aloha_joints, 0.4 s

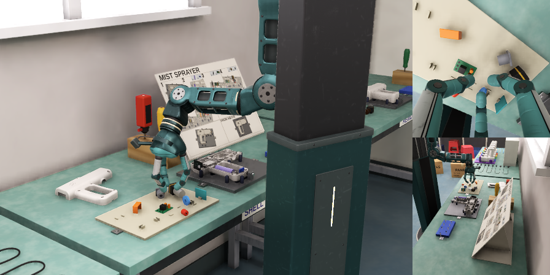R joints -34 -8 94 40 -80 96, 258 202 68, 0 0 -100, 38 -93 0, 26, tips 0 -21 152, 18 10 152, -19 11 152. Torso joints 820. Base. Camera -1048 878 674, 81 -50 -30, -52 -85 0
[-0.589, -0.138, 1.644, 0.692, -1.393, 1.684, 0.18, 0.000, -0.021, 0.152, 0.018, 0.010, 0.152, -0.019, 0.011, 0.152, 0.820, 0.000, 0.000, 0.000]

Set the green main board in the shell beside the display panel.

[-0.752, -0.128, 1.627, 0.684, -1.306, 1.784, 0.17, 0.000, -0.022, 0.152, 0.018, 0.011, 0.152, -0.019, 0.011, 0.152, 0.820, 0.000, 0.000, 0.000]
